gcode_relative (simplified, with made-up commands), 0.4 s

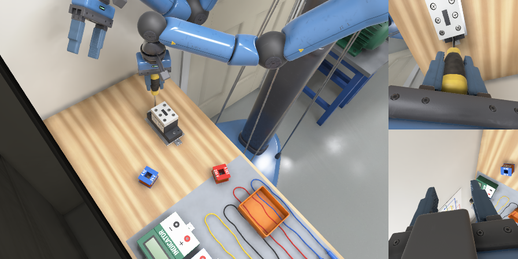R 609 -274 379, 66 35 -66, -70 -2 -71, 56. L 442 -211 182, 0 1 -100, 85 -52 -1, 30. Base. Camera 835 269 911, -43 -32 -85, -71 70 9

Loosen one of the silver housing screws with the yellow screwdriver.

T2 G91 G1 X0.4 Y-0.8 Z0.1 A0.0 B-0.3 C47.7 S0.4
